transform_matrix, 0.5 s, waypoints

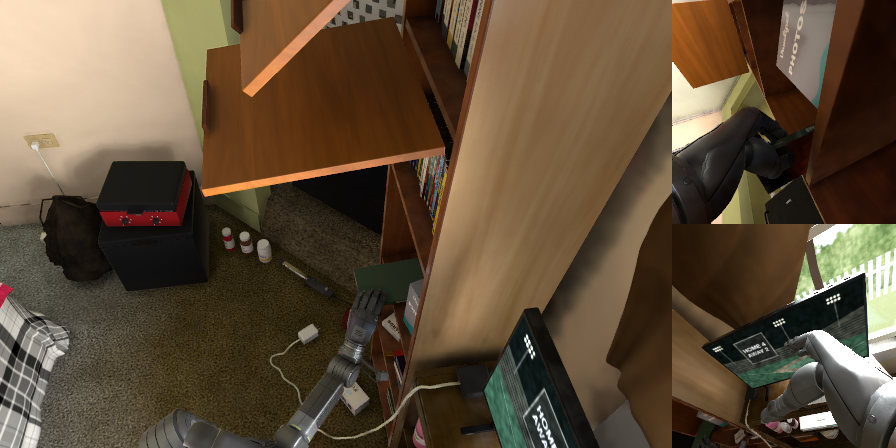R 393 -192 440, 60 66 -45, 75 -66 2, 96, tips 15 -12 123, 21 106 124, 4 106 125, -13 107 122, -28 104 102. L 689 416 18, 80 60 0, -7 8 -99, 9, tips 16 -33 124, 20 -59 126, 4 -56 126, -13 -52 122, -28 -53 109. Camera 225 -195 1253, 30 56 -77, 88 -48 -1
right matrix: 0.288 0.749 0.596 0.393 0.351 -0.662 0.662 -0.192 0.891 0.018 -0.454 0.440; gripper: 0.096; thumb: 0.015 -0.012 0.123; index: 0.021 0.106 0.124; middle: 0.004 0.106 0.125; ring: -0.013 0.107 0.122; little: -0.028 0.104 0.102
left matrix: 0.599 -0.066 0.798 0.689 -0.794 0.083 0.603 0.416 -0.106 -0.994 -0.002 0.018; gripper: 0.009; thumb: 0.016 -0.033 0.124; index: 0.020 -0.059 0.126; middle: 0.004 -0.056 0.126; ring: -0.013 -0.052 0.122; little: -0.028 -0.053 0.109

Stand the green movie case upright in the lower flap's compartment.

right matrix: 0.288 0.749 0.597 0.392 0.352 -0.662 0.662 -0.192 0.891 0.019 -0.454 0.441
left matrix: 0.503 0.006 0.865 0.623 -0.865 0.000 0.503 0.451 0.003 -1.000 0.005 0.077; gripper: 0.000; thumb: 0.016 -0.048 0.119; index: 0.020 -0.049 0.123; middle: 0.004 -0.051 0.124; ring: -0.012 -0.050 0.121
